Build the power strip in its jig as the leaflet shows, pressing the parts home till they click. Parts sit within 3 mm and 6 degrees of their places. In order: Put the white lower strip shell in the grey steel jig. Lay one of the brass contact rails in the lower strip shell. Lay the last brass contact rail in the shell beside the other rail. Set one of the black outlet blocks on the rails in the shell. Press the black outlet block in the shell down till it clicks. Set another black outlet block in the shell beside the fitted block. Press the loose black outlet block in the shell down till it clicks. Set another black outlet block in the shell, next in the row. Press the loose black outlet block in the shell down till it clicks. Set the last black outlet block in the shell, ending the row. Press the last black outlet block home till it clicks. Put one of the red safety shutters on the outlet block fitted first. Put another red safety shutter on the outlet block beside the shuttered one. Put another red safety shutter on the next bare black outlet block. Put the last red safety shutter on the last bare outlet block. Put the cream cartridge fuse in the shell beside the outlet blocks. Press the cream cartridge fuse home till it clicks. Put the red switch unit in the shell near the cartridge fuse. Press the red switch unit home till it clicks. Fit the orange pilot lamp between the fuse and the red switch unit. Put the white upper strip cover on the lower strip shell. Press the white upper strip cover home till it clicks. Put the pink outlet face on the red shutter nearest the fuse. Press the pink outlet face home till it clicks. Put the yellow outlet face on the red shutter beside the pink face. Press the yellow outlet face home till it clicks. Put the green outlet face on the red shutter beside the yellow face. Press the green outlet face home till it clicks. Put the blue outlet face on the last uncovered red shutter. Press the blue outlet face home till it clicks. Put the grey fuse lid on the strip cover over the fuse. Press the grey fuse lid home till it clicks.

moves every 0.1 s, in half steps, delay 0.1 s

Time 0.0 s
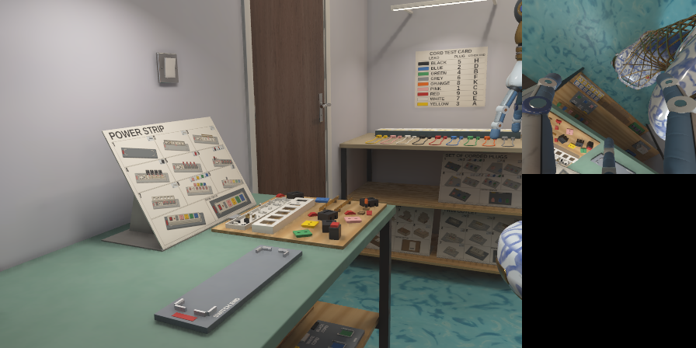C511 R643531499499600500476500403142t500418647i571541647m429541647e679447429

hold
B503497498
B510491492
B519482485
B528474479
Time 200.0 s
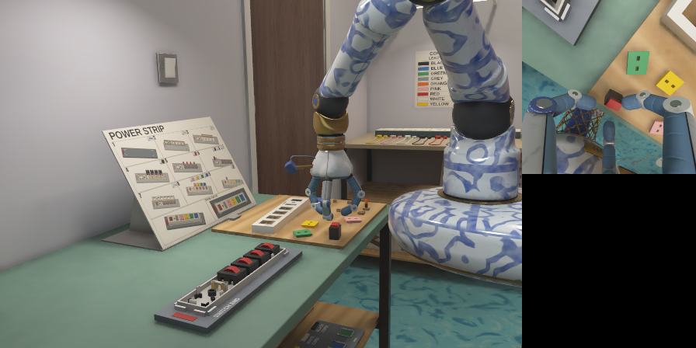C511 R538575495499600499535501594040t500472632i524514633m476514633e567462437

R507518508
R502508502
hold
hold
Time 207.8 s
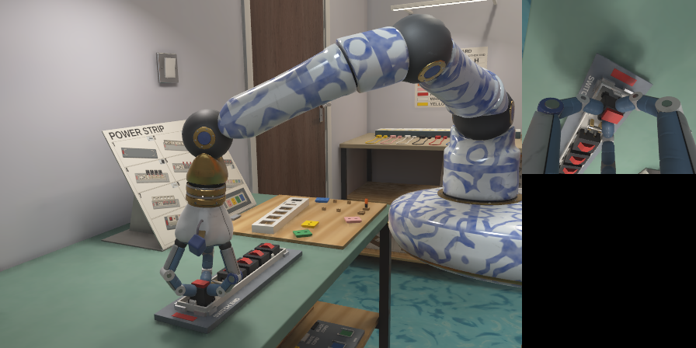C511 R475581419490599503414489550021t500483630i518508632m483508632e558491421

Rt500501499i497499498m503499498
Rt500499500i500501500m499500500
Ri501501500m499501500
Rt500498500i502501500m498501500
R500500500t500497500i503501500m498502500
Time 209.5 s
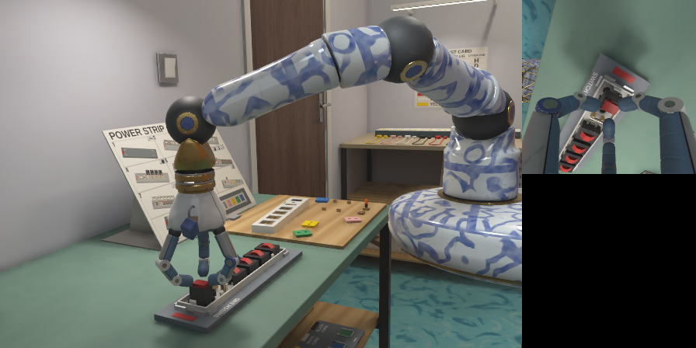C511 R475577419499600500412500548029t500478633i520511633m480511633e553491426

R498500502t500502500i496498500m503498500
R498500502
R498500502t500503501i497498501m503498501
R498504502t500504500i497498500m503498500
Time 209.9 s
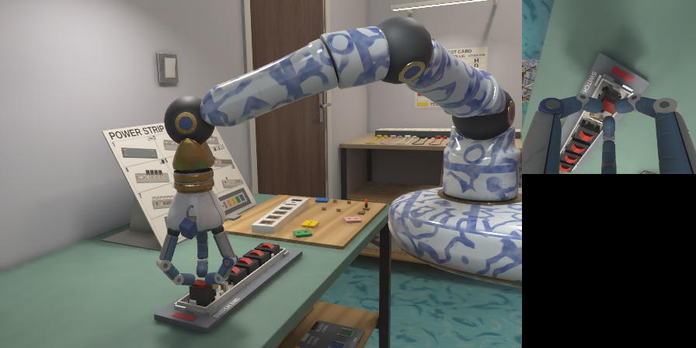C511 R475577419499600499412500548019t500482632i515508632m485509632e553491426

R500510502t500501499i498499499m502499499
R500514500t500504497i493496496m507496496
R500518500t500499500i499500500m501500500e498512496
R500522500t500503499i496498498m504498498e496516494
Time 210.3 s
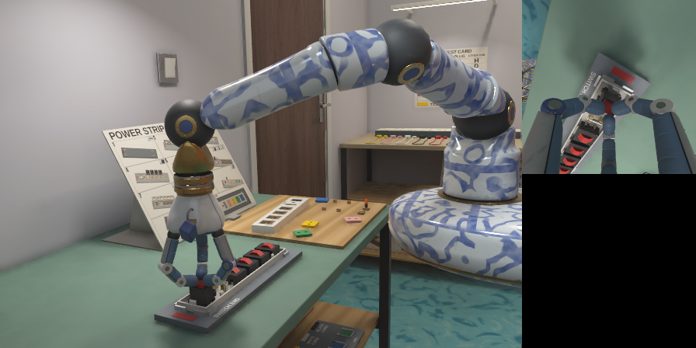C511 R475578419499600499412500548009t500486630i510506630m490506630e553492427

R500526502t500505498i493496496m507496496e496516496
R500524502500498498500t500507498i491495495m509495495e496514498
R498520502
R500506500
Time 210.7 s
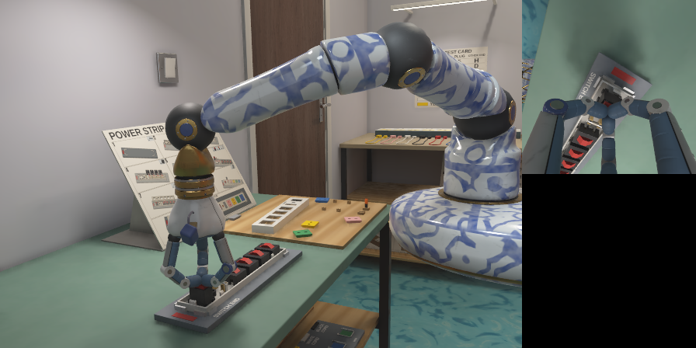C511 R475579420500600499412500547001t500490627i507502627m492503627e552493426

R500494500t500502501i494499499m506498499
R500486500t500502501i496500499m505499499
R500478500t500501501i497501500m503500500
R500472500t500498501i500502500m500501500
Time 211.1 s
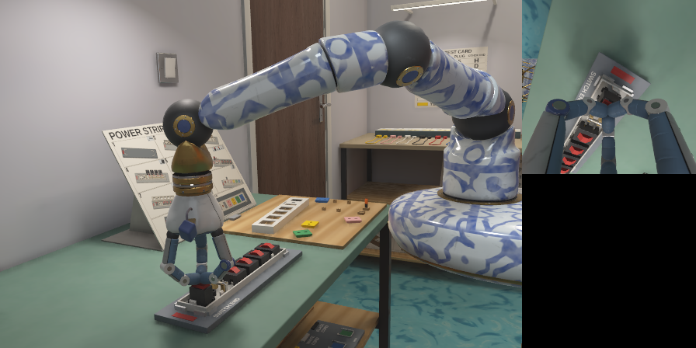C511 R475577419500600499412500547000t500491629i507502629m493503629e552493426

R500468500502500500500t500492502i506505502m493504502
R500470500t500489503i510507503m489506503
R500478500t500491502i510506503m490506503
R500490502
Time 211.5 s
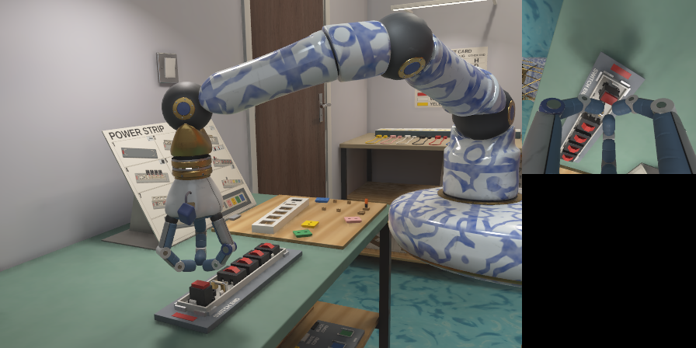C511 R475571419500600500412500547017t500482632i514508631m486508632e553490427

hold
hold
hold
R511494513t500503500i497499500m502499500
R522490531i498499499m502499499
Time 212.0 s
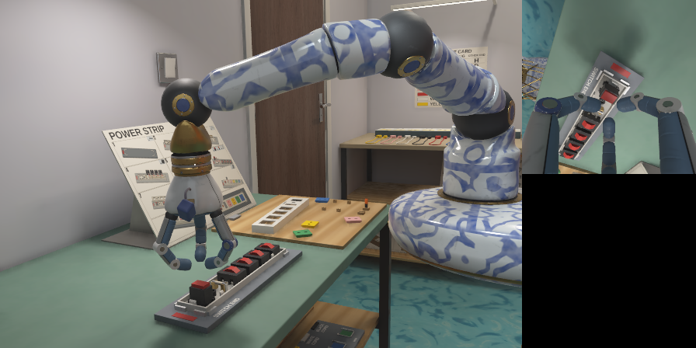C511 R475570420500600500412500547026t500479632i518510633m482511633e553489427

R539492554500496500500t500505497i494497496m506496496
R554498573500490500500t500500499i499500500m501500500e536448500
R563500586500480498500t500502499i496498498m504498498e538444506
R565498590500470498500t500499502i501500502m499501502e531442518
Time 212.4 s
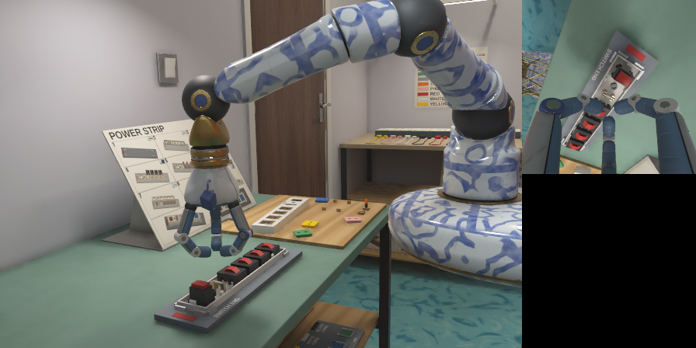C511 R482569430500600500410500544017t500483631i514508630m486508631e559480427

R565500592502464498500t500501500i498498499m502498499e526442528
R566502594502462498500t500499501i502501502m499501502e524444534
R566502594502462498500e520446539
R567500592500462498500e517450543
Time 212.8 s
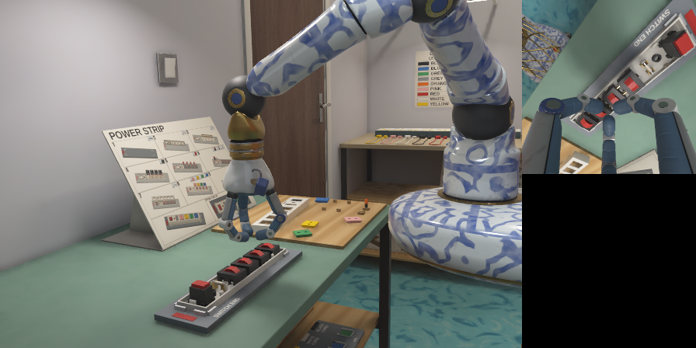C511 R496570449499600500402500521016t500483632i513508631m486508631e565468433

R567500592500462498500
R565502592502464498500
R565502592502462498500
R565502592502462500500e511464557
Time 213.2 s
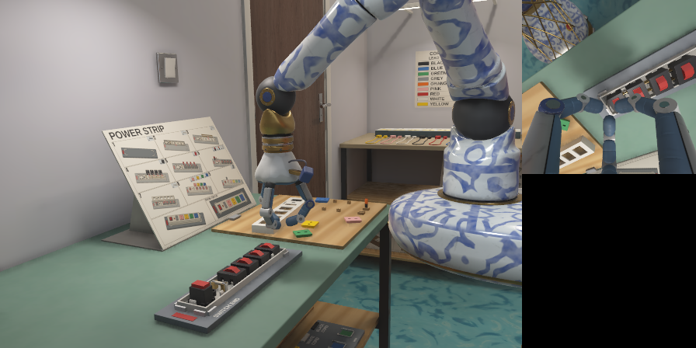C511 R510570469500600499400500494019t500482632i515509633m485509633e569457443

R565500592500462500500e509468557
R565500592500462498500
R564502594502462498500
R565502592502464498500
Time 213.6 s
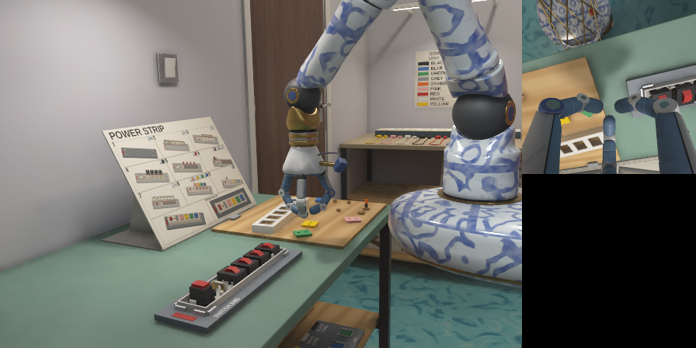C511 R524570488499600499406499467019t500482632i515509633m485509633e571449457

R565502590502464498500
R566502594502462500500e508484563
R566502594500462500500e508488561
R565502592500464498500
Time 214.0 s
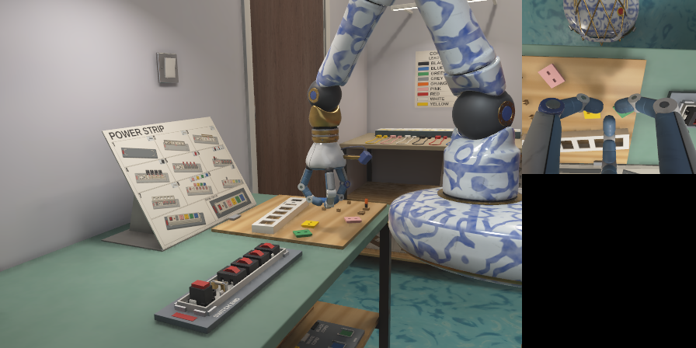C511 R538571508499600500418499442019t500482632i515509633m485509633e573445471

R565502592502464498500
R565502592502464500500
R564502594502464500500
R564502594502466498500e498506558
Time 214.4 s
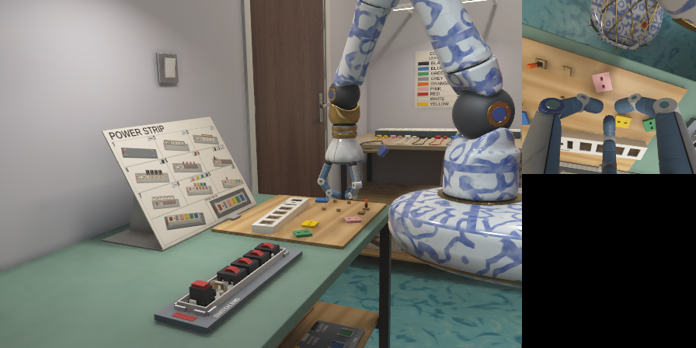C511 R551571527499600499437499423019t500482632i515509633m485509633e575443485

R561504586502476498500e495510552
R555508578502486498500e493512552
R544512563500494500500e491514548
R531518546500498500500
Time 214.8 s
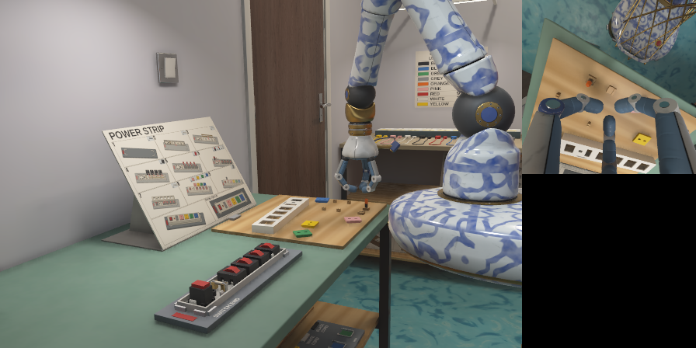C511 R564572545500600500452500412019t500482632i515509633m485509633e575445497

R518522527
R509524513
R502514504
hold
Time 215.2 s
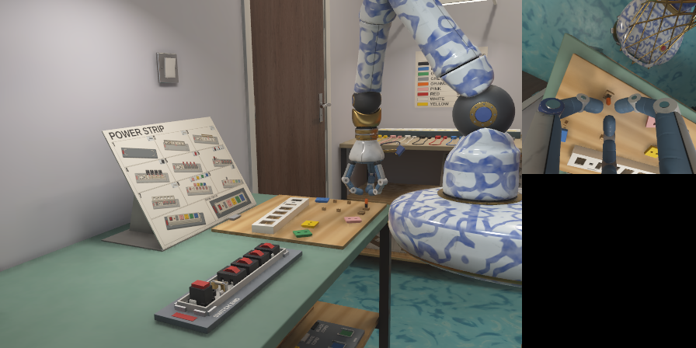C511 R569577552500600499453499412019t500482632i515509633m485509633e573448505

R500500500
hold
hold
R498506498
R498512498
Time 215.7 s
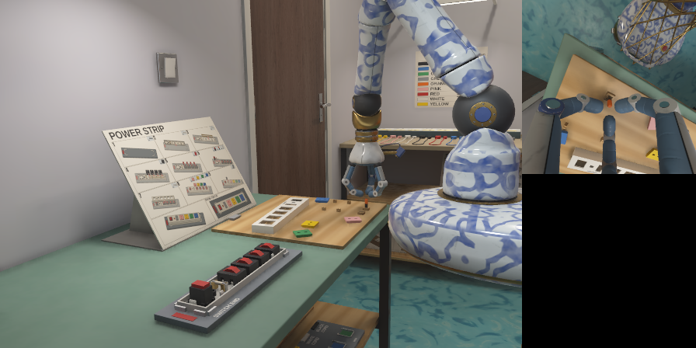C511 R569578552500600500453500412019t500482632i515509633m485509633e573448505

R498516500
R500516500
R500514500
R500512500
